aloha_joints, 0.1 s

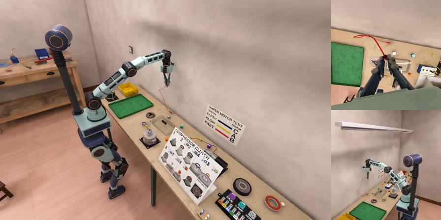R joints 10 51 18 35 -16 90 -26, 699 -60 356, 9 -3 -100, 43 -90 7, 11. Torso joints 395. Base. Camera -185 -1107 1048, 52 62 -59, 79 -62 5
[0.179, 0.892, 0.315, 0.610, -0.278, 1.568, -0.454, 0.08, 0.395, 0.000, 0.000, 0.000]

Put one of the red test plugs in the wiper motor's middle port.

[0.185, 0.883, 0.318, 0.623, -0.272, 1.559, -0.450, 0.00, 0.395, 0.000, 0.000, 0.000]
